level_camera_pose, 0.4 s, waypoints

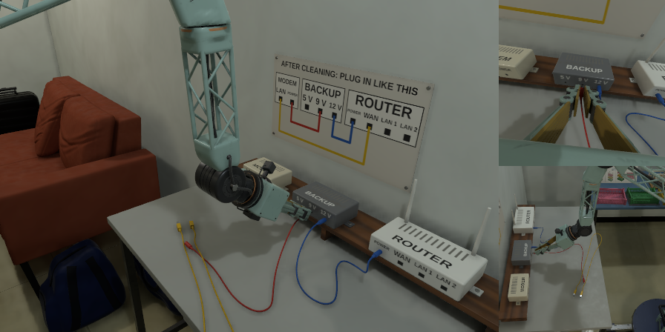R 152 574 881, 63 58 51, 63 0 -78, 11. Base. Camera 672, 0 44 90, 100 -1 0
R538644470563558551563500422011 B500500500

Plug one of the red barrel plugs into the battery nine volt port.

R541644473564558551562500422000
